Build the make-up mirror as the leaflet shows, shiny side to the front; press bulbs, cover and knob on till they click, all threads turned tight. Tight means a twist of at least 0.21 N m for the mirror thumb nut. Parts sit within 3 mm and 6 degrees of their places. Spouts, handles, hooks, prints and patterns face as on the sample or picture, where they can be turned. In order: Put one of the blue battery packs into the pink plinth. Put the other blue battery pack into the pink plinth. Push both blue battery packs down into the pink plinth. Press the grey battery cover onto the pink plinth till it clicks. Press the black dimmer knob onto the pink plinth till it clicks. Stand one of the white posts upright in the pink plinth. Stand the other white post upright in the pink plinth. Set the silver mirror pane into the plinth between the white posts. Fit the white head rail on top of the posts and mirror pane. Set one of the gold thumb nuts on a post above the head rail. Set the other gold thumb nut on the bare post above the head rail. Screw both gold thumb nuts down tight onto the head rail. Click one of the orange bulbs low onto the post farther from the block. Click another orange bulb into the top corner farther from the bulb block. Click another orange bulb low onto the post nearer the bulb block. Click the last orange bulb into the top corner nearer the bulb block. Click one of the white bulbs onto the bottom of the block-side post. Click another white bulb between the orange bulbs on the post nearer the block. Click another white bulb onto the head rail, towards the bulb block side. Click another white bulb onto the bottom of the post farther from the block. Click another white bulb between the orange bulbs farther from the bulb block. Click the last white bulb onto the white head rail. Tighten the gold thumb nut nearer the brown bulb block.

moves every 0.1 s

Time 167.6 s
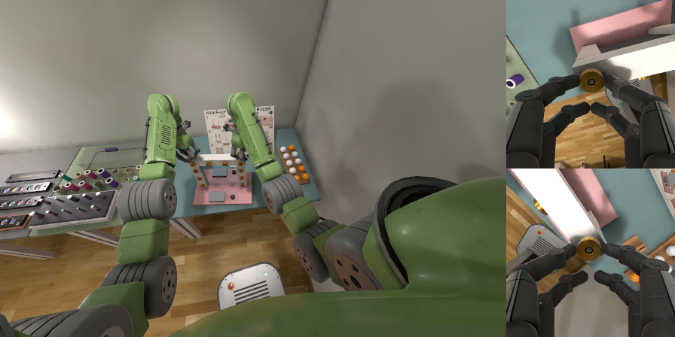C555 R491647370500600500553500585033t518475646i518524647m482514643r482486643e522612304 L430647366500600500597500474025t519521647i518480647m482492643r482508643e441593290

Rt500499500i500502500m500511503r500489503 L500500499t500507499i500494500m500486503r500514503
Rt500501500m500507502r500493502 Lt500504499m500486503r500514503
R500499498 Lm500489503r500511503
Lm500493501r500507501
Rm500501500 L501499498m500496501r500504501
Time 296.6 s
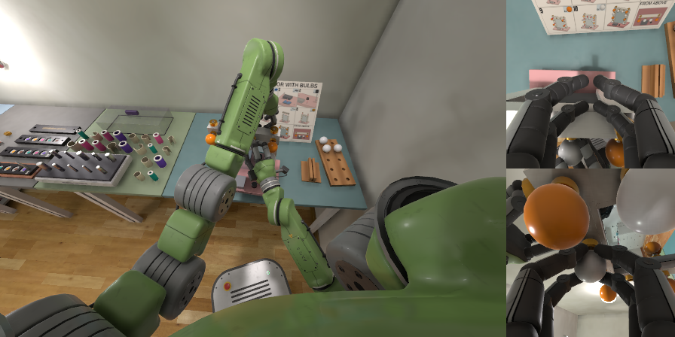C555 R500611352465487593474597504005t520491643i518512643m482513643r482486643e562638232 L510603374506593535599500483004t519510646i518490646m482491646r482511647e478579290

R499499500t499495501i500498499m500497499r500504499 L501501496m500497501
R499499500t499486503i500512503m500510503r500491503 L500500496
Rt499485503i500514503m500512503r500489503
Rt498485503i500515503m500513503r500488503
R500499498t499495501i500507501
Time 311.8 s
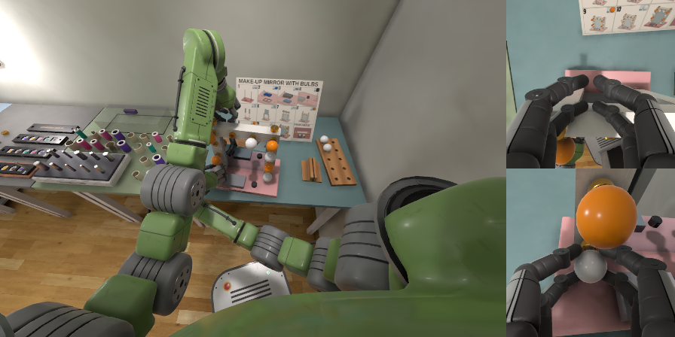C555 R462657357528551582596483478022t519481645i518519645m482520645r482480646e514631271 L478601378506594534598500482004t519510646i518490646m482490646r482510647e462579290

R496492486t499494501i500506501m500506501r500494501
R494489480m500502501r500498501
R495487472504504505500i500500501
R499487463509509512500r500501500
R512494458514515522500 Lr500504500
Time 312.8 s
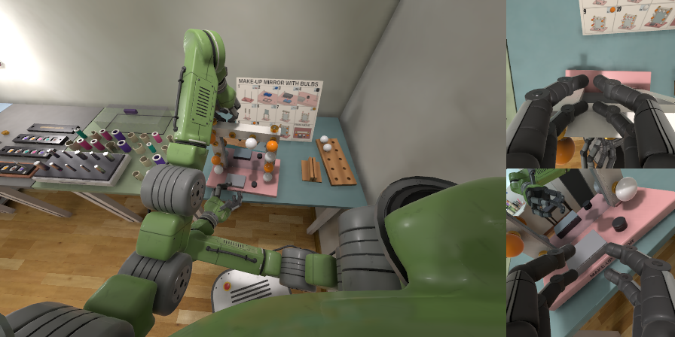C555 R483654328536539585563557447033t518475646i518525647m482525647r482475647e535638258 L478601378506594534598500482004t519510646i518490646m482490647r482511646e462579290

R562498491516525529500
R562493498516524528500
R562489504516524526500
R562485508515523524500 Lm500498501r500503502
R560482513514522523500
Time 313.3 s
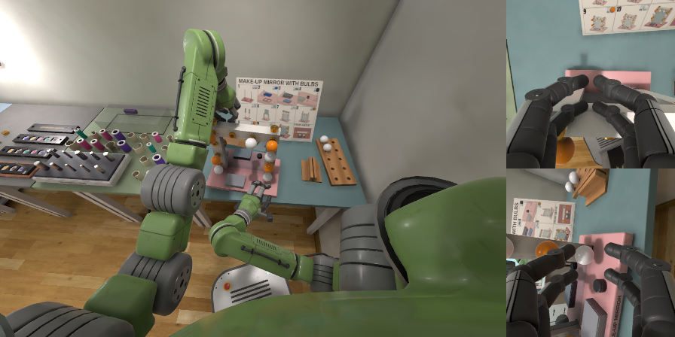C555 R516650327551538577502589454033t518475646i518525647m482525647r482475647e555639253 L478601378506594534598500482004t519510646i518490646m482490647r482510646e461579290

R558480518514521522500
R556479523514521520500 Lm500499500
R554478527513520520500
R551478530513518519500
R549479534512517519500 Lr500504501
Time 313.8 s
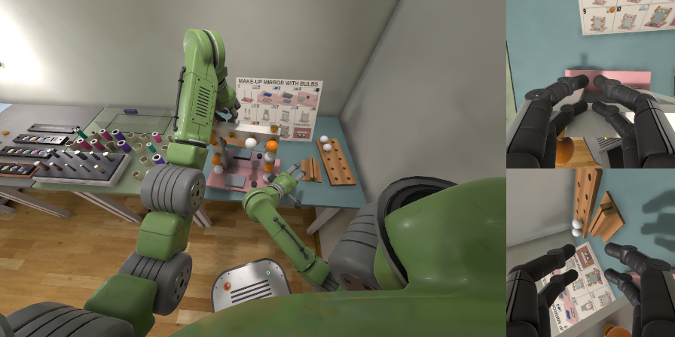C555 R543640339560543567458589480033t518475646i518525647m482525647r482475647e555640245 L478601378506594534598500482004t519510646i518490646m482489647r482510647e461579290

R548481538511516520500
R546482541510515520500
R543485544509514520500
R542488547508514520500 Lr500505501
R541492550506513521500
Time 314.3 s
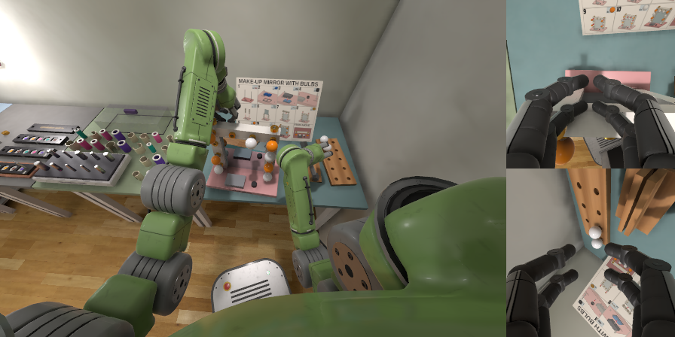C555 R569632363560557557425565513033t518475646i518525647m482525647r482475647e543641265 L478601378506594534598500482004t519510646i518490646m482489647r482510646e461579290

R538497551504512523500
R536503552502511524500 Lm500500501
R534509553500510525500
R531517552497510526500
R527523548495509527500 Lr500503502
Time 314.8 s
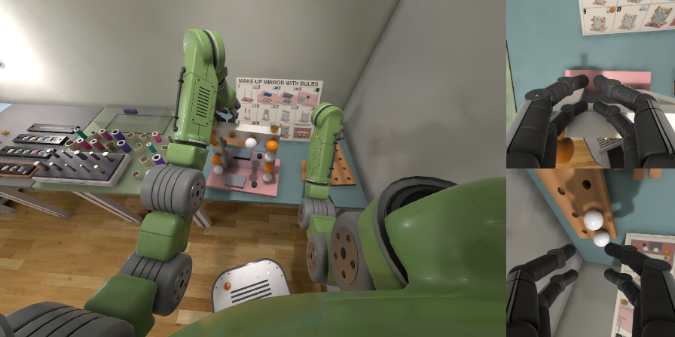C555 R587637391540579546409528531033t518475646i518525647m482525647r482475647e552630298 L478601378506594534598500482004t519510646i518490646m482489647r482511646e461579290

R521526539494507525500
R515526528493505521500 Lm500500499
R509520517495503515500
R505512509497502509500
R503506502498501504500
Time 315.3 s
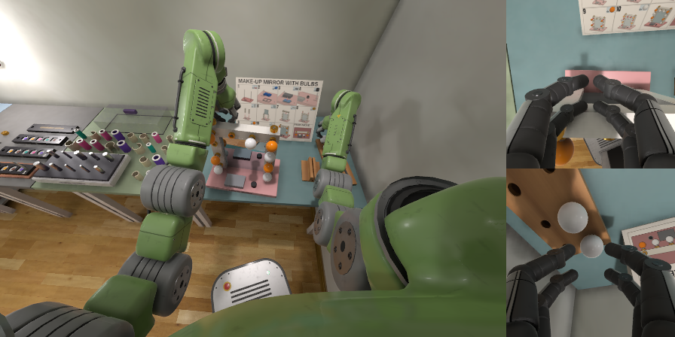C555 R593650405515593533408501538033t518475646i518525647m482525647r482475647e563618314 L477601378506594534598500482004t519510646i518490646m482489647r482512648e461579289

R501501500 Lr500502500
Lr500501500
Lm500501500
Lr500501500
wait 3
R499498498 Lr500501500
R498497497 Lm500501500r500500499
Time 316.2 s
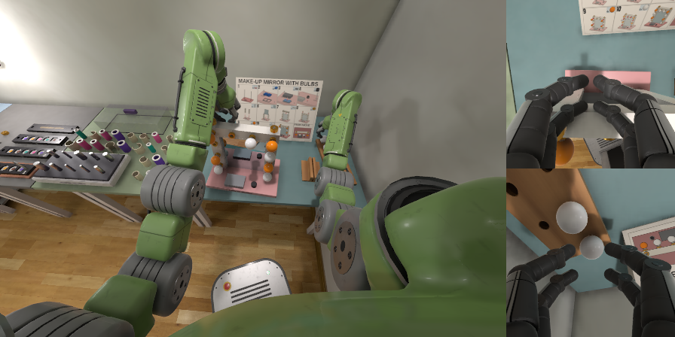C555 R594651405514593533408501539033t518475646i518525647m482525647r482475647e563617315 L478601378506594534598500482004t519510646i518490646m482489647r482512647e461579289

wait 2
Lr500499500
hold
R500501499
R500504500500500501500
R500509502 Lr500499500
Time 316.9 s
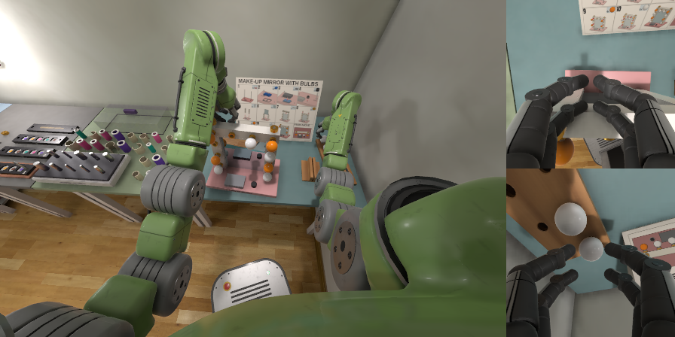C555 R594652406513594533408500539033t518475646i518525647m482525647r482475647e563617314 L478601378506594534598500482004t519510646i518490646m482489647r482511647e461579289

R501513504 Lm500502499
R502516505
R502516505
R502514503t500505500i500494500m500494500r500506500 Lr500498500
R501508502t500510500i500489500m500488500r500511500
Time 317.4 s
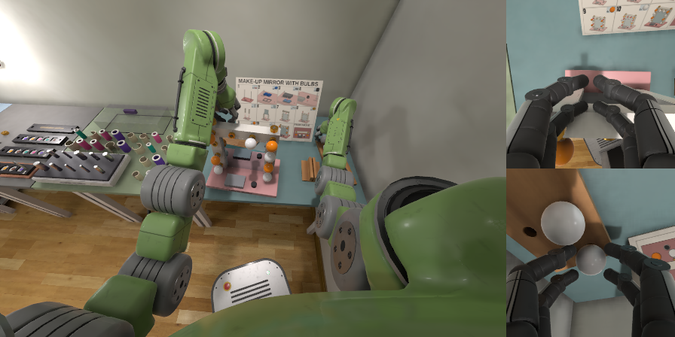C555 R595661409513594532408500538029t518477646i518522647m482523647r482477647e564617316 L478601378506594534598500482004t519510646i518490646m482489646r482511647e461579289

R500504500t500511500i500489500r500511500
Rt500503499i500494498m500494498r500506498
Rt500507497i500488495m500487494r500513495 Lm500502500
R499499498t500512494i500480490m500478489r500521490
Rt500508497i500488495m500485494r500515494
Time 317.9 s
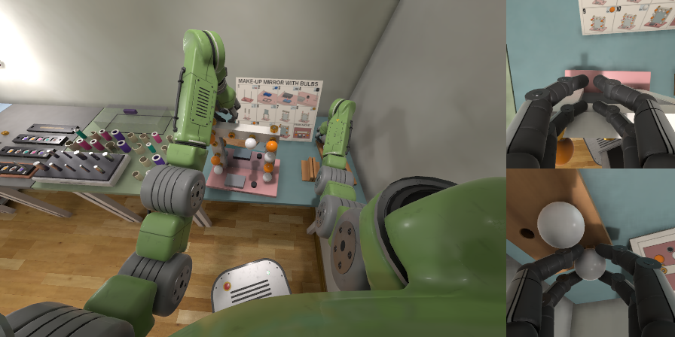C555 R595662409513594533408500539011t518485645i518513645m482515645r482484646e564618316 L478601378506594534598500482004t519510646i518490646m482489647r482511647e461579289

R500499498m500487495r500515494
hold
Lm500502499r500498499
R499498498
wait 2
R499494498
R499489498 Lr500498499
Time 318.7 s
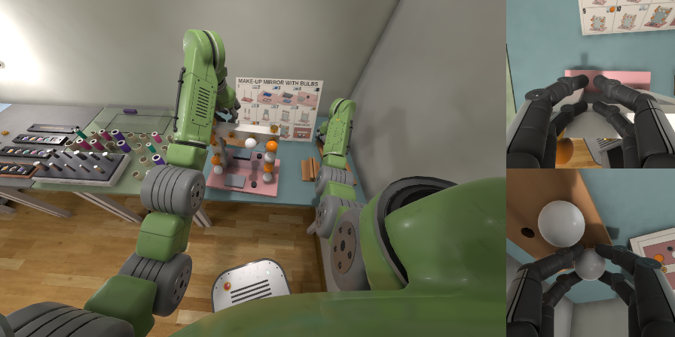C555 R595661409513594533408500538012t519485645i518513645m482515645r482484646e564618316 L478601378506594534598500482004t519510646i518490646m482489647r482511647e461579289

R499482498
R499476498500501499500 Lm500503499
R495468493499505498500
R488464486498508497500i500491497r500516494
R477468472501510494500t500508497i500490496m500487495r500517493
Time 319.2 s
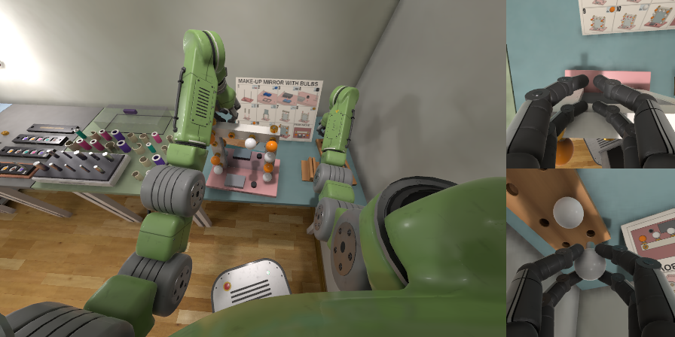C555 R592646405519593531411503546012t519485645i518513645m482515645r482484646e562615316 L478601378506594534598500482004t519510646i518490646m482489647r482510647e461579289

R467476458505510491500t500509496i500488495m500485494r500519491
R462485449510507490500t500511496i500485494m500482493r500521491
R462490446513504490500t499511495i500484493m500481492r500522490
R462495445514500490500
R462496445515498490500
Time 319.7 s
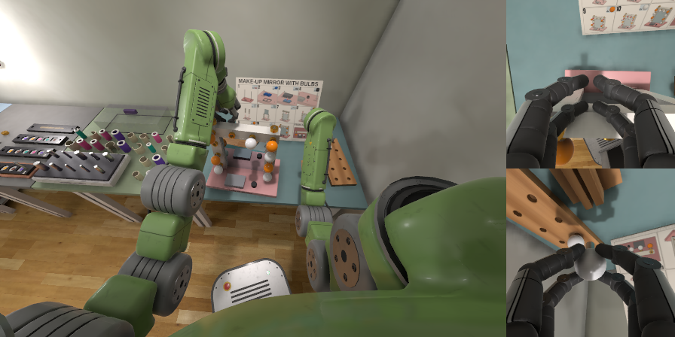C555 R573640379538579548416507554010t519487645i518513645m482515645r482485645e548634290 L478601378506594534598500483004t519510646i518490646m482490646r482511647e461579290

R462496445517496490500
R461496445518494490500 Lm500502499
R460495446518492490500
R459495447519491490500
R458494450520490491500 Lm500501499
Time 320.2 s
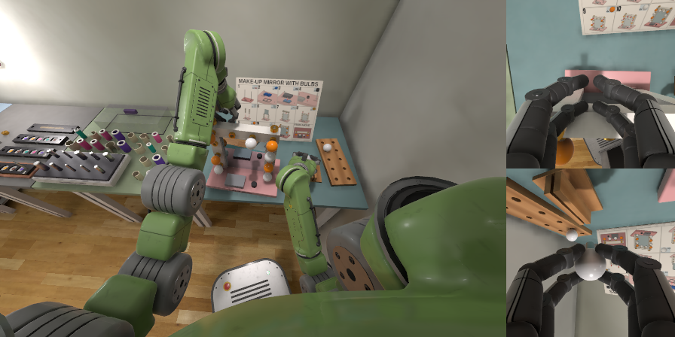C555 R553637353542551575411507545010t519487645i518513645m482515645r482485645e548644247 L478601378506594534598500482004t519510646i518490646m482490646r482511647e461579290

R456493453521488492500 Lm500501499
R453493457522487492500e565483473 Lm500501500
R450492462522487493500e562485505
R446490468522487494500e544494530
R443490472522487494500e520503540
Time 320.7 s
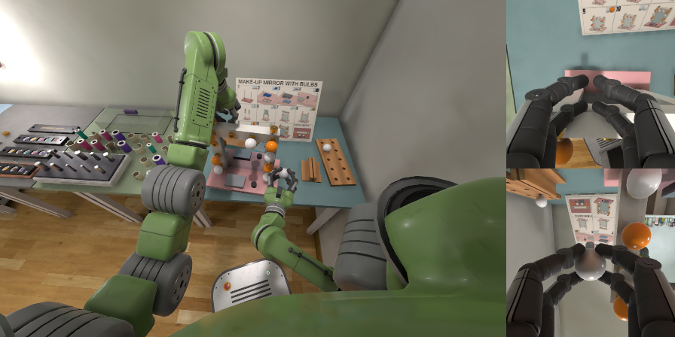C555 R526632334527513596404505526010t519487645i518513645m482515645r482485645e576638238 L478601379506594534598500482004t519510646i518490646m482489647r482510646e461579290

R440490479521488495500e495510537
R438490486520490497500
R437490493518491498500
R436491500516492498500
R437492507514494498500
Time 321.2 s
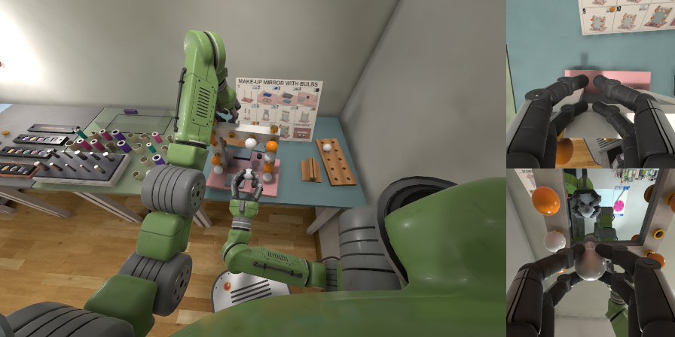C555 R494626330512480597401503513010t519487645i518513645m482515645r482485645e564645252 L478601378506594534598500482004t519510646i518490646m482490647r482510646e461579290

R438493513513496499500t499509496i501484493m501481492r501521490 Lr500499500
R439495520511498500500i501484493m501481492r501521490
R443496526508500500500i501484493m501481492r501521490
R453496530505502500500i501484493m501481492r501521490
R464497531503503501500i501484493m501481492r501521490
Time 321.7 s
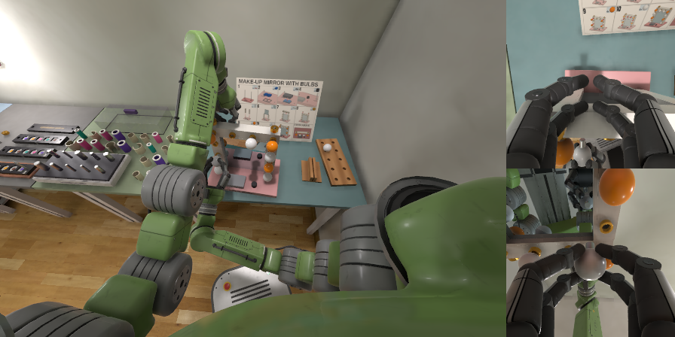C555 R466623344513464592401501515010t519487645i518513645m482515645r482485645e533647260 L478601378506594534598500482004t519510646i518490646m482490647r482511647e462579290

R478498525501502501500i501484493m501481492r501521490
R489499517500502500500i501484493m501481492r501521490
R496500509i502484493m502481492r501521490 Lr500498499
Rt499505498i502491497m502488496r502515494
Ri502491497m502488496r502515494
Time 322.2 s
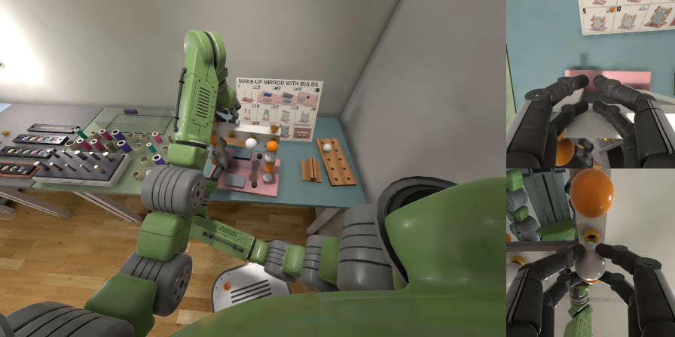C555 R462623350516464592402500517011t519487645i518514645m482515646r482485645e523644264 L478601378506594534598500482004t519510646i518490646m482490647r482511647e462579290

Ri502491497m502488495r502515494
Ri502490496m502487495r502515494
Ri502490496m502487495r502515494 Lr500498499
Ri502490496m502487495r502515494
Ri502490496m502487495r502515493 Lm500501500
Ri502490496m502487495r502515493 Lm500500499
Ri502490496m502487495r502515493 Lm500500499
Ri502490496m502487495r502515494 Lm500500499
R500500498i502490496m502487495r502515494 Lm500500501
Ri502490496m502487495r502515494 Lm500500501r500498500
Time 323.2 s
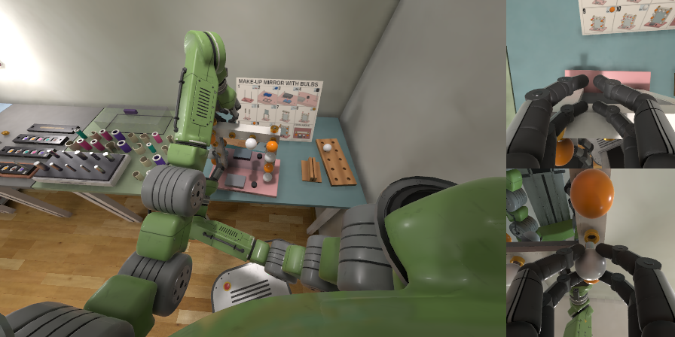C555 R462624350516464592401500517011t519486645i518514645m482515646r482485645e524645264 L478601378506594534598500482004t519510646i518490646m482489646r482511646e462579290

Ri502490496m502487495r502515494
Ri502490496m502487495r502515494
R500499499i502490496m502487495r502515494
R500499501502500500500i502490496m502487495r502515494
R499500504505500499500i502490496m502487495r502515494
R499500507505500499500i502490496m502487495r502515494
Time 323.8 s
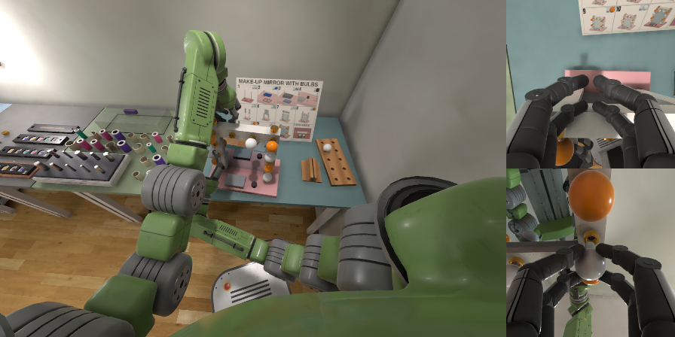C555 R462624352516460590402500517011t519486645i518514645m482515646r482485645e523644265 L478601378506594534598500482004t519510646i518490646m482489647r482510647e462579290

R500500508504500499500i502490496m502487495r502515494
R500499507i502490496m502487494r502515493
R500499505i502490496m502487494r502515493
R500499503i502490496m502487495r502515494
Ri503490496m502487495r502515494
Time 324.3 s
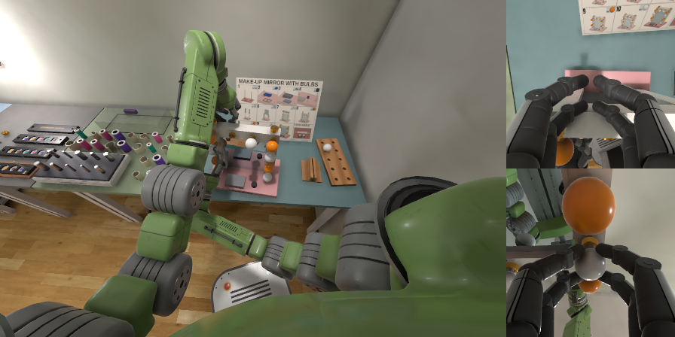C555 R462624356516457589402500517011t519486645i518514645m482515645r482485645e522644267 L478601378506594534598500482004t519510646i518490646m482489647r482511647e462579290

Ri503490496m503487495r502515494 Lm500500499
Ri503490496m503487495r503515494 Lr500498499
R500499498i503490496m503487495r503515494
R500499499t499510495i503483492m503480491r502522489 L499502496
R500499502t499512494i503480490m502477489r502525487 L499506495r500498499
R501499505t499513494i503480491m503477489r502525487 L498507495m500501500
R501499506i503480491m503477489r502525488
R502499508t498514494i503476489m502473487r502528486
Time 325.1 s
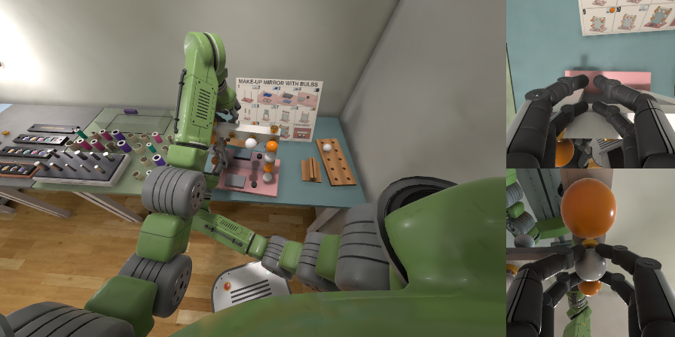C555 R462624357515457589401500517009t519488644i518513645m482514645r482486644e522644268 L478601378506594535598500482004t519510646i518490646m482490646r482510646e461580290

R502499510t498516492i502473486m502470484r502531483
R502500510t500519490i500469482m500467481r500532482 L499507495m500500501
R502500510
Rm500468482r500532483
hold
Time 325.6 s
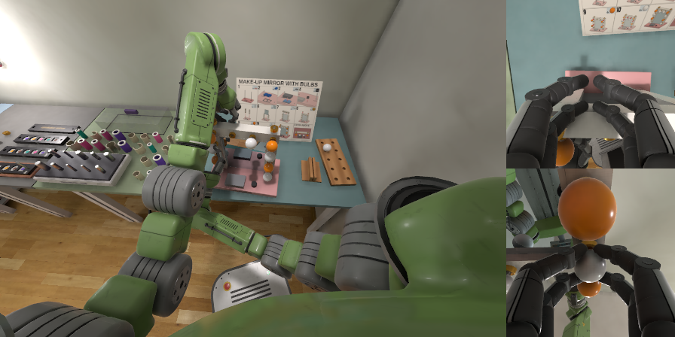C555 R462623359515456589401500517005t520489643i518511643m482513644r482485644e521644269 L478601379506594535598501482004t519510646i518490646m482490647r482511646e461580291

Lm500499500
R502500506t499509496i500484493m500483493r500518493 L499505496
R501499502t500499500i500499500m500499500r500501500 L499502497
R500499500i500501500m500501500r500499500 L499500497
R500499500500500500500t500499500i500501500m500501500
Rt499498500i500501500m500502500r500499500 Lr500497500
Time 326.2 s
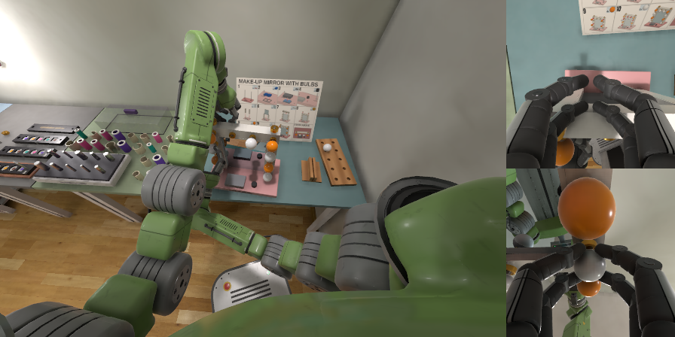C555 R462623357515457589402500517009t521487644i518513644m482515644r482483644e521644268 L478601378506594534598500483004t519510646i518490646m482490646r482511646e462579290

Rt499497500i500502500m500502500r500498500
R500499498t499491501i500509501m500507501r500493501
R499501494t499489502i500512502m500508502r500491502
R498505487t499490502i500513502m500509502r500491502 Lr500498499
R497508479t499495502i500506502m500504502r500497502
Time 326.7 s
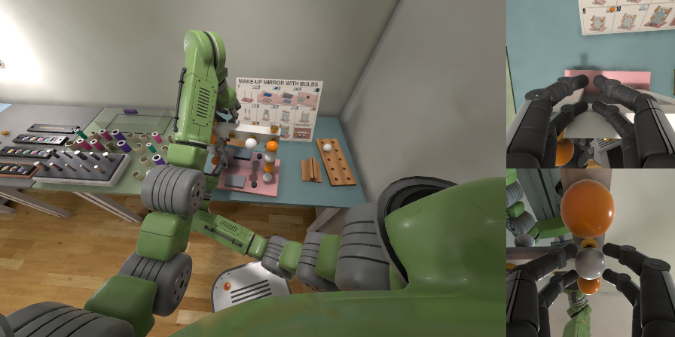C555 R462625355515457589401500517031t519476645i518524646m482524646r482475646e522644267 L478601378506594534598500483004t519510646i518490646m482489647r482510647e462579290

R500511471497500501500i500501501m500501501 Lm500499501
R509514463491500502500
R524512461485502503500
R542509465481503505500r500501500 Lm500499500r500498499
R555506472480505506500
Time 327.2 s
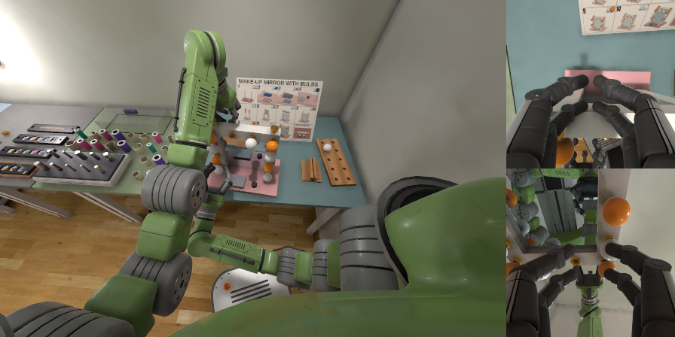C555 R472631338518477596402499519034t519475647i518525647m482525647r482474647e535647259 L478601378506594534598500482004t519510646i518490646m482489647r482511647e462579290

R561504478480507506500
R562502484481508507500
R562502489482509508500
R563502493482511508500
R564502497483513509500
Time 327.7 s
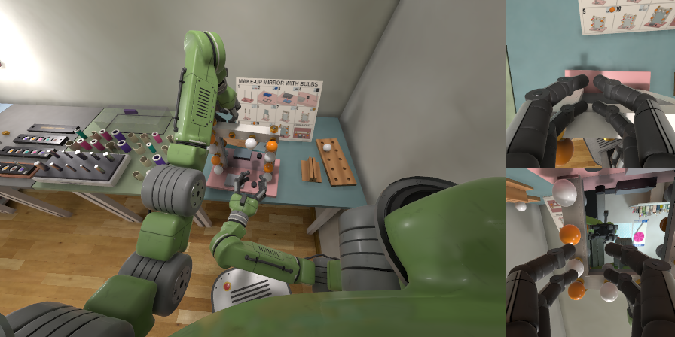C555 R505635331531514594405496532034t519475647i518525647m482525647r482475647e557645253 L478601378506594534598500482004t519510646i518490646m482489647r482510647e461579290

R564503503484514510500
R563503510484514511500 Lr500499499
R561503517485513511500
R559503524487513512500
R556503530488511511500
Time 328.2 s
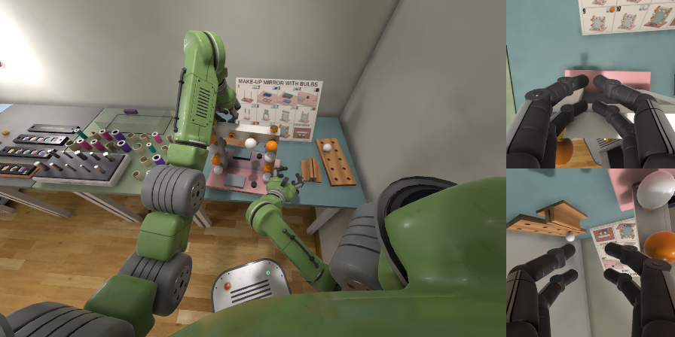C555 R538638338544547576417490555034t519475647i518525647m482525647r482475647e560643242 L478601378506594534598500482004t519510646i518490646m482489647r482510646e461579290

R553502535489508511500
R551502540490506510500 Lm500500499
R550502543490503509500
R549502545490500508500 Lr500499500
R548502546490498507500 Lm500500501
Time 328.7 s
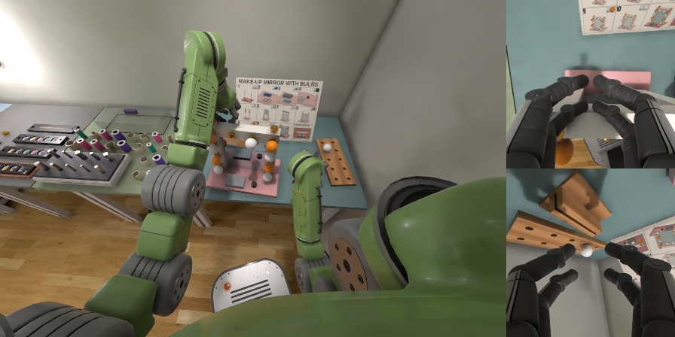C555 R565642359539569560423488563034t519475647i518525647m482525647r482475647e545644259 L478601378506594534598500482004t519510646i518490646m482490646r482510646e461579290

R547503547490496505500
R546505547489494504500 Lm500500501
R544508545488492503500
R539511541487490502500
R531513532489490501500
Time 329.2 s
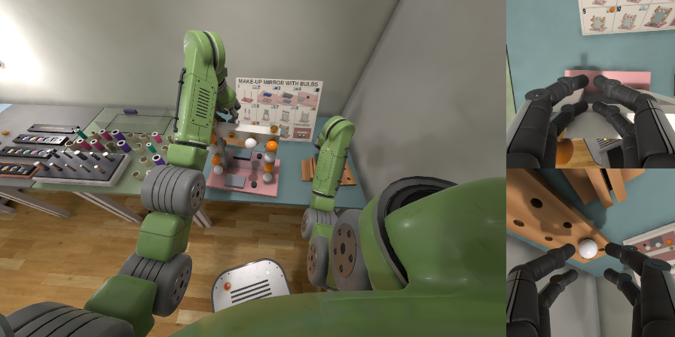C555 R587647383526584547416496555034t519475647i518525647m482525647r482475647e554635290 L478601378506594534598500482004t519510646i518490646m482490647r482510647e461579290

R520512520492491500500
R511507510495494500500
R505502504
hold
R500499499
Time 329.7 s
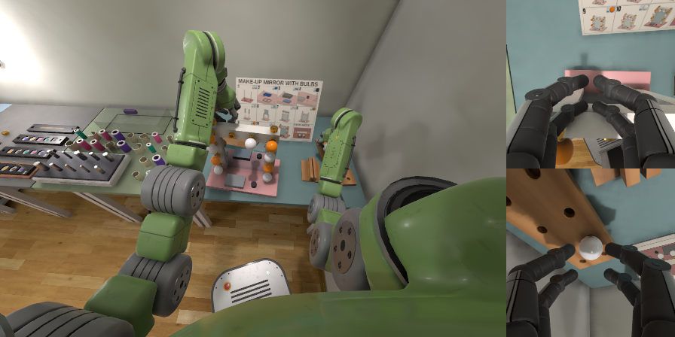C555 R593652389522588541412499547034t519475647i518525647m482525647r482475647e558631298 L478601378506594534598500482004t519510646i518490646m482489647r482510647e461579289

hold
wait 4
R499497498 Lm500500499
hold
hold
hold
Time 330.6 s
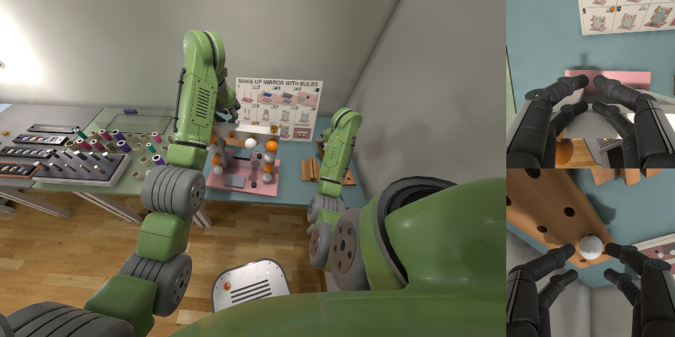C555 R593652390522588542412499547034t519475647i518525647m482525647r482475647e558631298 L478601378506594534598500482004t519510646i518490646m482489646r482510647e461579289

R500502500500499499500
R501506501
R502511503
R503514505 Lm500500501r500499500
R503515507 Lr500499500
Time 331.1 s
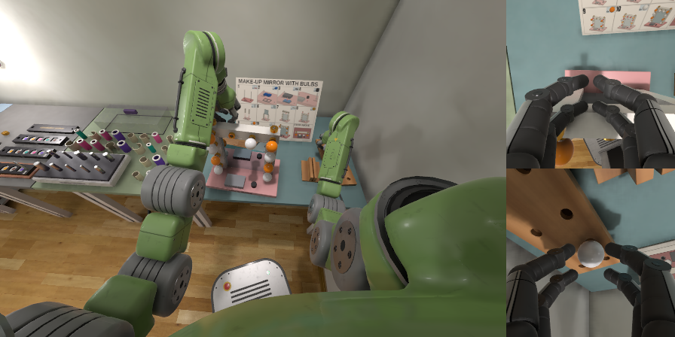C555 R594657392522588541411500546034t519475647i518525647m482525647r482475647e558632298 L478601378506594534598500482004t519510646i518490646m482489646r482510647e461579289

R503514506t500503500i500497500m500496500r500503500 Lr500500501
R502511504t500508500i500491500m500491500r500509500 Lr500500499
R502506502t500507500i500494500m500494500r500506500 Lr500500499
Rt500505499i500492498m500492498r500508498
Rt500502500i500498500m500497500r500502500
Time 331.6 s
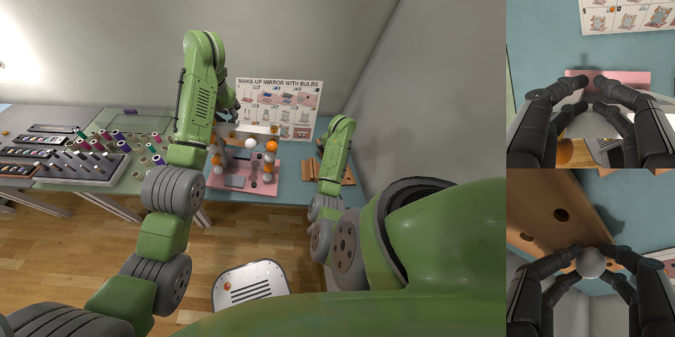C555 R596662394522588542411500546019t519482646i518517646m482517646r482483646e559632299 L478601378506594534598500482004t519510646i518490646m482490647r482511646e461579289

R499499498t500505500i500495500m500495500r500505500
Rt500503499i500496499m500496499r500504499
Rt500508497i500487495m500487495r500513495 Lr500499500
Rt500513494i500479490m500478489r500521490
R499499499t500514494i500479490m500478489r500521490
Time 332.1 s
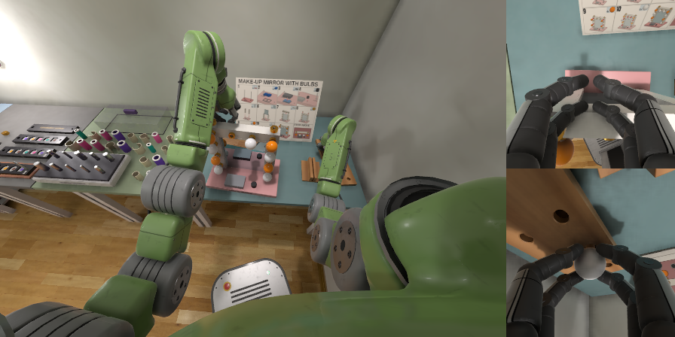C555 R596662394522588542411500546012t519485646i518514645m482514646r482485646e559632298 L478601378506594534598500482004t519510646i518490646m482490647r482511646e461579289

Ri500481491m500480490 Lr500499500
Ri500482492m500481491 Lm500499499
hold
R500497498t499512495
R500494498
R499490498
R499483498
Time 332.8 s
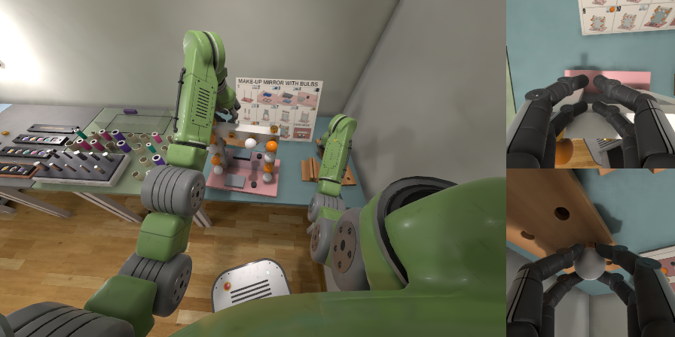C555 R596661394522588542412500547011t519486645i518513645m482513645r482485645e559632299 L478601378506594534598500482004t519510646i518490646m482489646r482510646e461579289

R499475498 Lm500500501
R497464497501501500500
R494455495501502499500
R487448489503501498500
R479445482505499497500 Lr500500501
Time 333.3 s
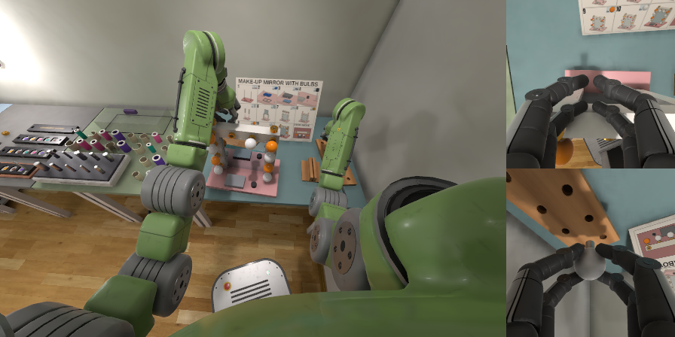C555 R593641392524587544412500548011t519486645i518513645m482513645r482485645e559627302 L477601378506594534598500482004t519510646i518490646m482489647r482510647e461579289

R471447476506495495500
R466452472507492494500
R462457469507489493500
R459460468507487491500 Lr500500499
R457463467507485489500
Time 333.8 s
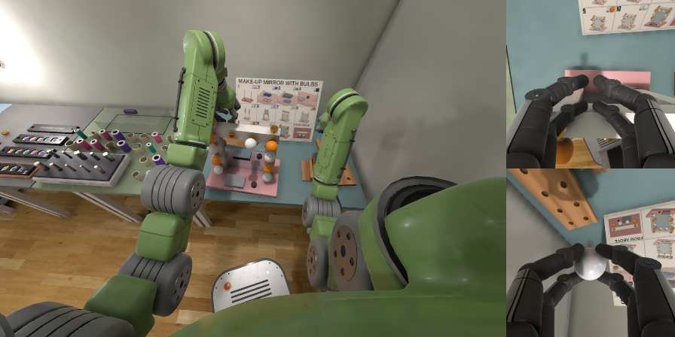C555 R575616379526577559406506534011t519486645i518513645m482513645r482485645e551628293 L478601378506594534598500482004t519510646i518490646m482489647r482511647e461579290

R456466466508484488500
R454468465508483487500
R453470465508482486500
R451473465509481485500e484507473
R450476465509480483500e487509472
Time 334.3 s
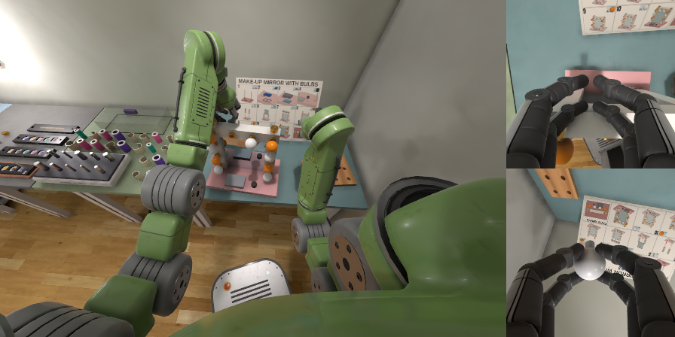C555 R551599362521560577404527506011t519486645i518513645m482513645r482485645e542630279 L478601378506594534598500483004t519510646i518490646m482490647r482511647e461579290

R449479465510479482500m501482492r501521491
R448481466511478481500
R446486467512478479500
R444491469513477478500 Lr500499500
R442496471514477478500e522510464
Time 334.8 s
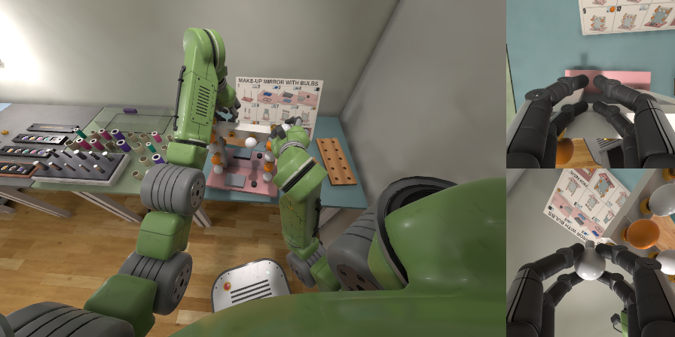C555 R523590346506537593423561480011t519486645i518513645m482513645r482485645e540636262 L478600378506594534598500483004t519510646i518490646m482490647r482511647e461579290

R441502474516478478500e537504464
R441511479518478478500e545504471
R441519484520479478500e541506482
R443528493521482480500i501483493m501482492r501521490
R449533502521485483500 Lm500500499
